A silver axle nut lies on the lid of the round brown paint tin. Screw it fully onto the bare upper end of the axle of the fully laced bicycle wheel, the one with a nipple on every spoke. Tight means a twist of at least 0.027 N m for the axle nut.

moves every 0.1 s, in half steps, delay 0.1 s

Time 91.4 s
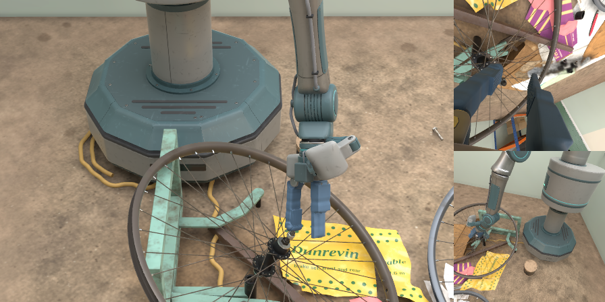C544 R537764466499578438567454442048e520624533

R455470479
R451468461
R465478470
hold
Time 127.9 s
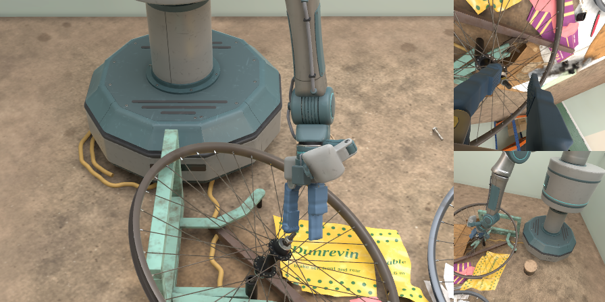C544 R533764465500579439567455441050e516622530

R478486473
R511504495
R525512510
R526510514
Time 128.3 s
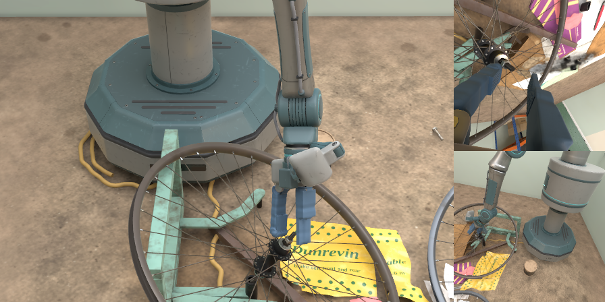C544 R531763460500579439567455441051e514623529

R525510516
R524510514
R523508517
R519508516
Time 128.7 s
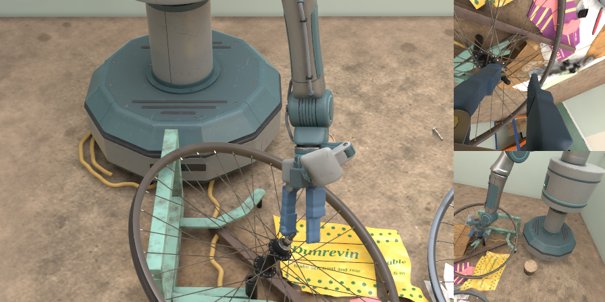C544 R536765464499579439567455441050e518626532

R494496510
R469480502
R453468477
R446470460
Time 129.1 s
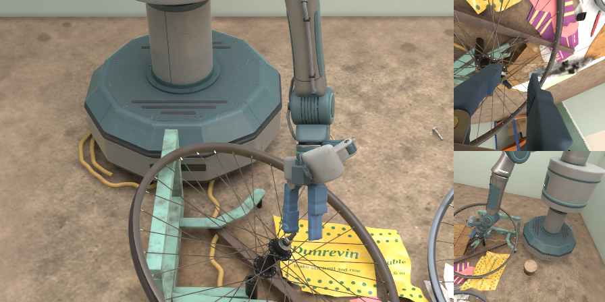C544 R533764465500579439567455441050e516622529

R465478470
R487490491
hold
hold
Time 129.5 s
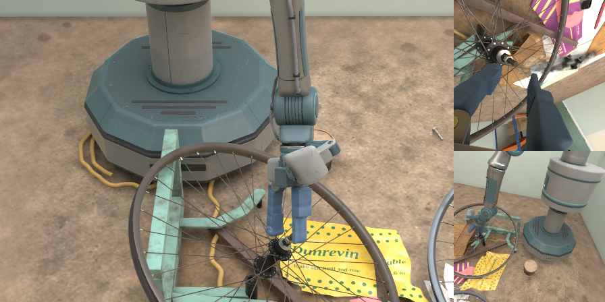C544 R527761460500579439567455441050e512620527

R514504505
R527512507
R530512511
R524510512
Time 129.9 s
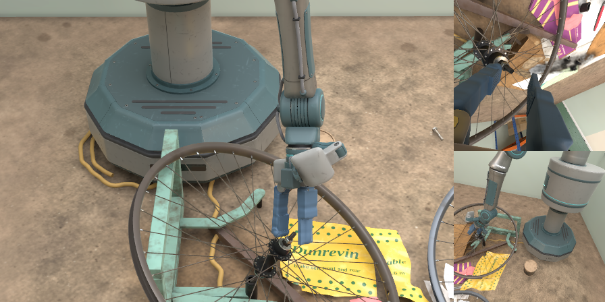C544 R532763461500579439567455441050e515622529

R522512515
R522516519
R521518517
R515514517
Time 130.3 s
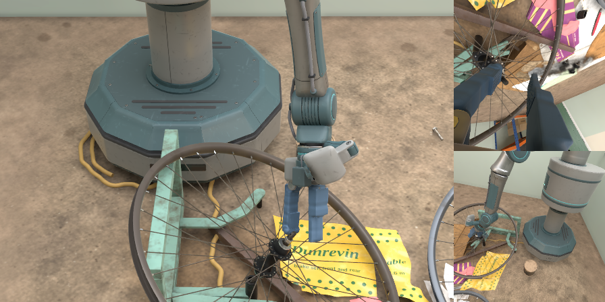C544 R537765464499580440567456440050e518626532

R494496510
R471478499
R453468477
R446468460
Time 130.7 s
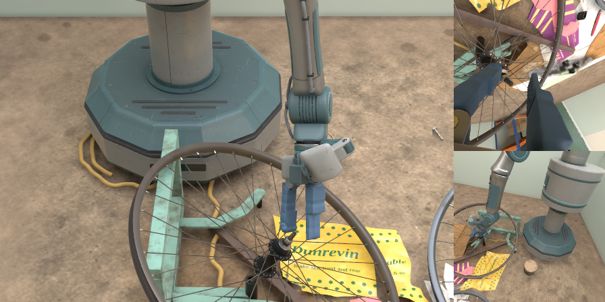C544 R532763464500579439567455441050e516622529

R465478470
hold
R500496500
hold
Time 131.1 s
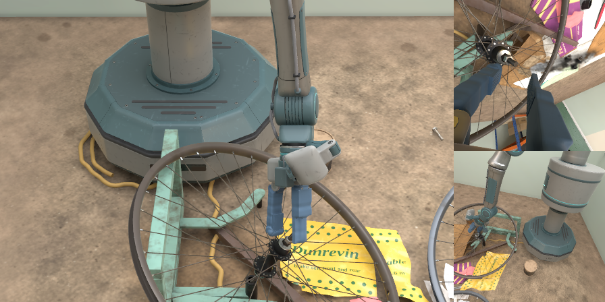C544 R527761460500579439567455441050e512620527

R501494502
R508482508500498500500
R517470510499496502500
R513472509496486509500
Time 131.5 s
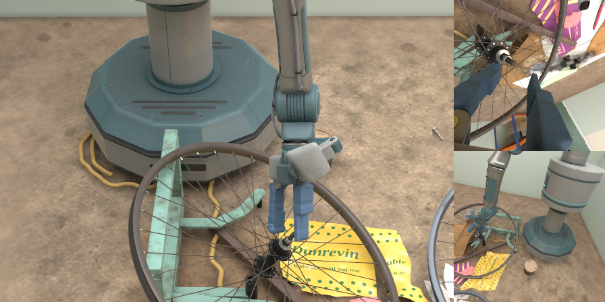C544 R529758461500579439568455442050e514616527

R503482505496476516497
R496492501494472518500
R494496500495470520495
R492498500493468520500
